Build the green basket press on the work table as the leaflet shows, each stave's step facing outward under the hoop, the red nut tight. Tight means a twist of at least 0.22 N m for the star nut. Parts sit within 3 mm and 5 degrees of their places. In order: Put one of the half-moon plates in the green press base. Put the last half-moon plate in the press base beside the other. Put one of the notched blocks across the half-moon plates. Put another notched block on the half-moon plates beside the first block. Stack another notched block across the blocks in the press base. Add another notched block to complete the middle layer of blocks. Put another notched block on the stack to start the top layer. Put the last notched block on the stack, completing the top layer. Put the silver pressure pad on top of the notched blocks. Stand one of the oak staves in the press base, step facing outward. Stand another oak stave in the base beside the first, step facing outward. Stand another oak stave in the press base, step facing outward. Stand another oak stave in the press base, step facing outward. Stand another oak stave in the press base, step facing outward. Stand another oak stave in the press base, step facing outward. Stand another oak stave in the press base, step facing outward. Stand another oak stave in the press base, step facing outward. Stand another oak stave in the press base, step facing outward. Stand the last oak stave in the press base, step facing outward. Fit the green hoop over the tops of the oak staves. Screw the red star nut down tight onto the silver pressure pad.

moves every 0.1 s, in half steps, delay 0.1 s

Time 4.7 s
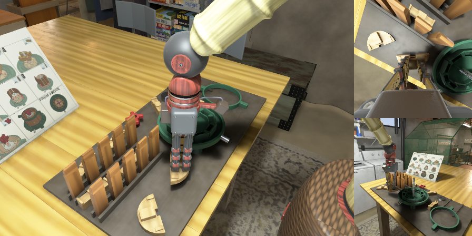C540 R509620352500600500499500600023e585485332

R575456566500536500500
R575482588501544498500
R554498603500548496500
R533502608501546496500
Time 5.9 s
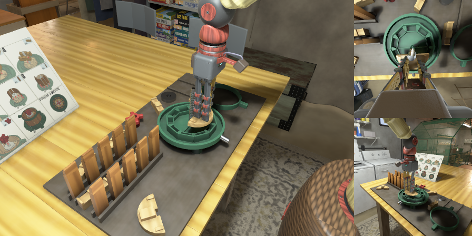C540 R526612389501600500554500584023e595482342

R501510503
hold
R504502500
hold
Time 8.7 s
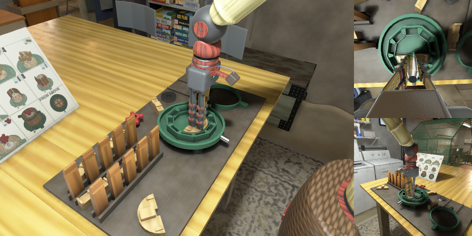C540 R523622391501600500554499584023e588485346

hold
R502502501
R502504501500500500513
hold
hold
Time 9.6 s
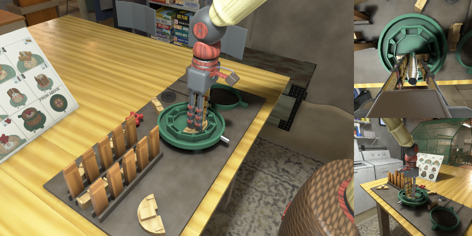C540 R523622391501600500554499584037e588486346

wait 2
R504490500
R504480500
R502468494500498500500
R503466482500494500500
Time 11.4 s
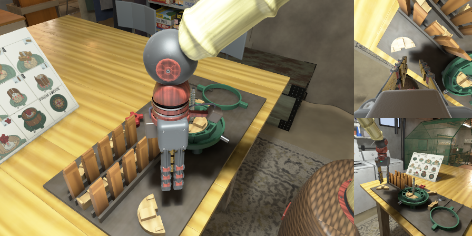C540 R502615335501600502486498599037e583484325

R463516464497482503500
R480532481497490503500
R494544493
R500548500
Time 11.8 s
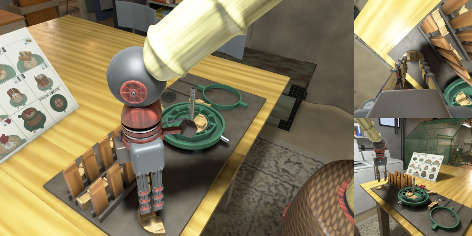C540 R490618323501600501468500595037e574488323

R502536501
R503520499
R503508499
hold
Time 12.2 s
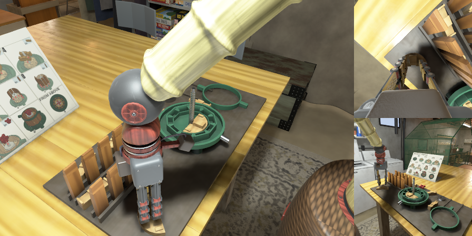C540 R490626322501600500467500595037e570491323

hold
hold
R504504501
R504510501502498501500
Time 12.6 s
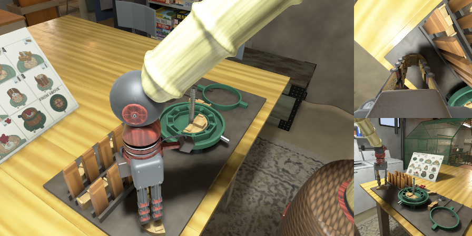C540 R490626322501600500467500595037e570491323

R504518501
R502522501499500502479
R502518501
R504512501500500500500
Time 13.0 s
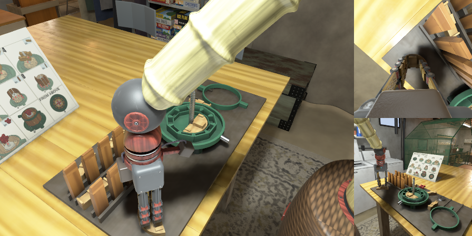C540 R490629323500600500467500594037e569492323

hold
hold
hold
hold
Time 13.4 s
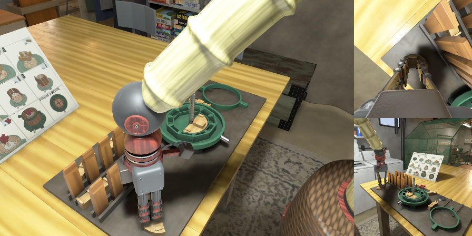C540 R490631323500600500467500594024e568492323

hold
hold
R503494499
R504482501
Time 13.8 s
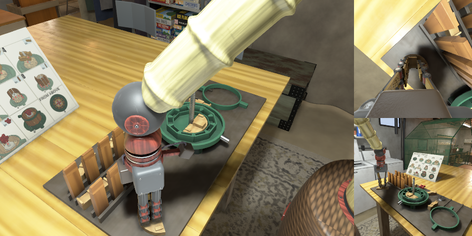C540 R490631323500600500467500594024e568492323

R506454511500504500500
R510426528500510500500
R518402559500520500500
R525388589500530500500
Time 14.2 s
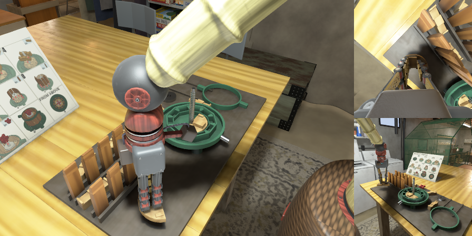C540 R491619327500600500472500596024e574489324

R530384615500538500500
R533386627501542498500
R534398632501544496500
R536416633501544496500
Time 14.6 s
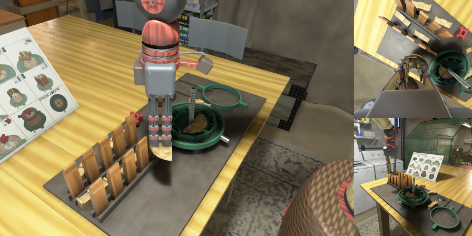C540 R497594352499600499500501600024e589481330

R536448633503544499500
R536476633503544499500
R535494628503542499500
R532502620503540499500
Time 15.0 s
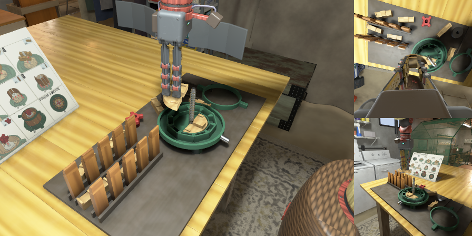C540 R504584380500600499532501595024e593480336

R527514595503532499500
R520530568503524499500
R514558540503514499500
R507584520503506499500
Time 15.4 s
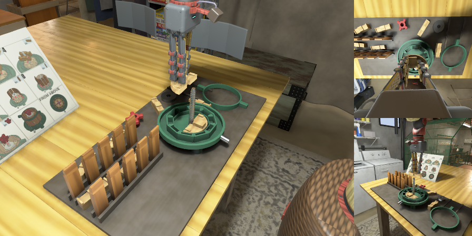C540 R508588398500600499552500585024e590482344

R506598507
R504592501502502501500
R504576500
R504556500
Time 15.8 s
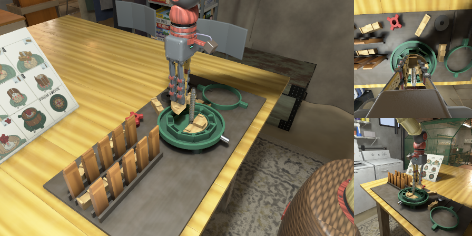C540 R509607400501600500554499584024e584486348

R504532500
R504514500
R502506501
hold
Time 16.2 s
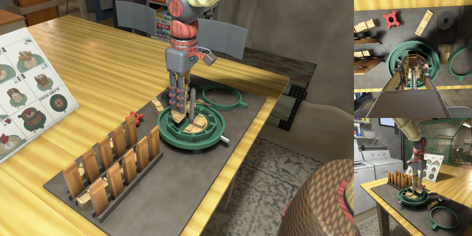C540 R509613400501600500554499584024e582488350

hold
hold
R504500500
hold
hold
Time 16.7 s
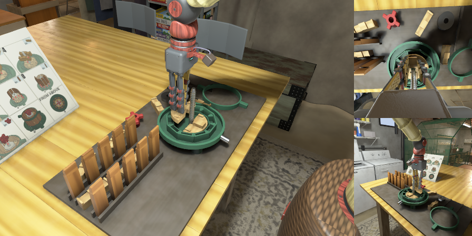C540 R509614400501600500554499584024e581488350

hold
R507502499
R510502496
R516508491
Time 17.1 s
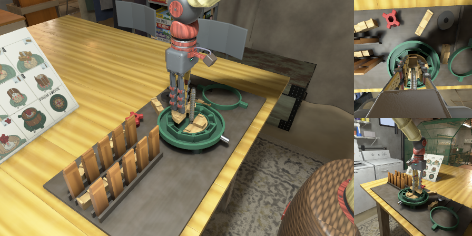C540 R509614400501600500554499584024e582488350

R519512490
R514520493
R507522499
R504520500
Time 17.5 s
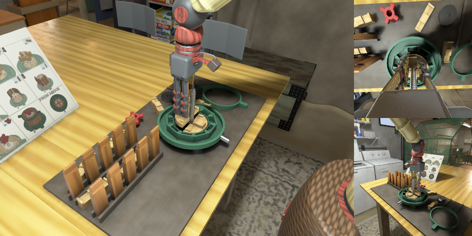C540 R512617398500600501554499584024e583488350

R503512499
R502508501
R501508503
R502508501499500502500
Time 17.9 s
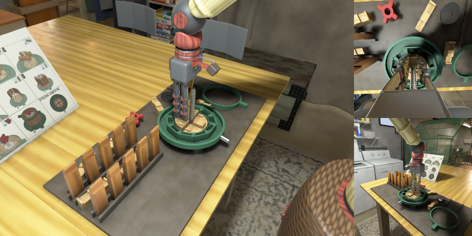C540 R511620398501600500554499584024e581489350

R502510501
R504508500
R504506500
hold
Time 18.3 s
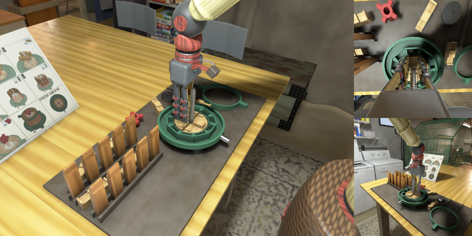C540 R511621398500600500554500584024e581490351

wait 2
R504502500
R504504500500500500513
hold
R502502501
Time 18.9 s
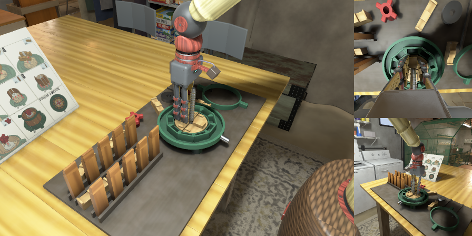C540 R512622398500600500554500584024e581490351

hold
hold
hold
hold
